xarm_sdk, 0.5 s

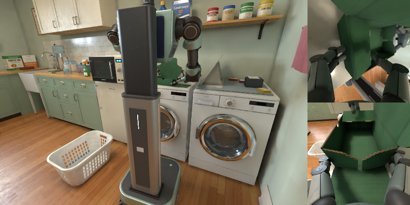R 598 -37 881, 20 89 -41, 98 -20 3, 126, tips 0 -74 146, 12 79 143, -12 77 144. L 628 151 917, 8 -62 -78, -32 -76 56, 59, tips 0 37 142, 12 -39 146, -12 -39 146. Base. Camera -799 -339 1195, 88 33 -35, 35 -94 -3
right.set_servo_cartesian([597.9, -36.6, 881.5, 176.2, -65.9, 81.8])
right.set_gripper_position(850)
right.move_thumb(0.0, -73.8, 145.6)
right.move_index(11.5, 79.0, 143.0)
right.move_middle(-11.5, 76.6, 144.5)
left.set_servo_cartesian([628.5, 151.3, 917.4, 144.2, -15.1, -12.2])
left.set_gripper_position(397)
left.move_thumb(0.0, 36.9, 141.8)
left.move_index(11.5, -39.2, 146.0)
left.move_middle(-11.5, -38.8, 145.9)
base.move(0.0, 0.0, 0.0)

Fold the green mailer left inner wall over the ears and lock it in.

right.set_servo_cartesian([598.2, -36.1, 881.0, 176.1, -65.9, 81.9])
right.set_gripper_position(833)
right.move_thumb(0.0, -73.7, 146.5)
right.move_index(11.5, 79.0, 142.7)
right.move_middle(-11.5, 74.3, 145.7)
left.set_servo_cartesian([636.4, 153.8, 907.9, 151.4, -17.6, -11.9])
left.set_gripper_position(395)
left.move_thumb(0.0, 37.0, 141.8)
left.move_index(11.5, -39.2, 146.4)
left.move_middle(-11.5, -38.8, 146.2)
